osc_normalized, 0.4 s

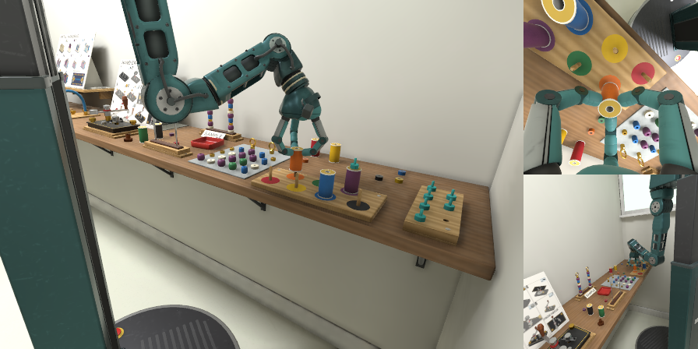R 401 -59 72, 0 0 -100, -58 81 0, 26, tips 0 -22 136, 17 10 136, -19 11 136. Base. Camera 12 -619 278, 43 83 -36, 89 -46 3

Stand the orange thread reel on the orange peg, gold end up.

[0.003, 0.000, -0.106, 0.000, 0.000, 0.000, 0.85, 0.000, 0.000, 0.000, 0.000, -0.006, -0.006, 0.000, -0.006, 0.000, 0.000, 0.000, 0.000]
